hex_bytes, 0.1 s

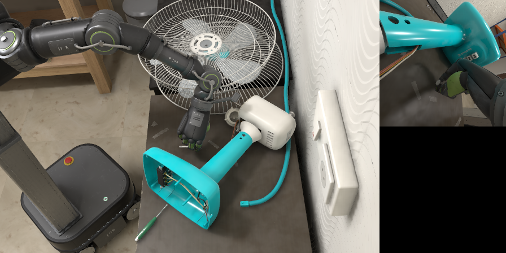R -115 1065 738, -16 99 3, -34 -2 -94, 5, tips 16 33 113, 20 60 112, 6 50 64, -12 47 58, -26 45 53. Camera 1102, -10 79 60, 99 13 0

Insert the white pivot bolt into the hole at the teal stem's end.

8197F377981D8557FDFFF800800800800800800800800800800800800800800800
